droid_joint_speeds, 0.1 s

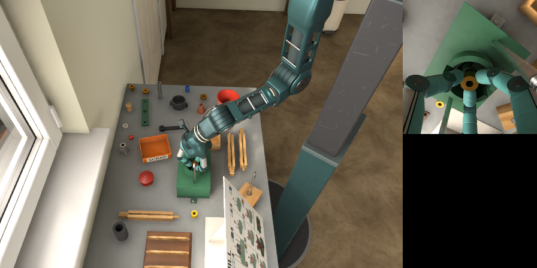R joints -69 -13 101 -25 -54 -142, 218 249 102, 3 0 -100, -77 -64 -2, 19, tips 0 -18 152, 15 9 152, -15 9 152. Torso joints 841. Base. Camera -158 759 1042, 36 -52 -78, -80 -60 3

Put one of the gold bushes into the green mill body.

[0.00, 0.00, 0.00, 0.00, 0.00, 0.00, 0.87, 0.000, -0.022, 0.001, 0.022, 0.001, 0.001, -0.020, 0.010, 0.000, 0.000, 0.000, 0.000, 0.00]
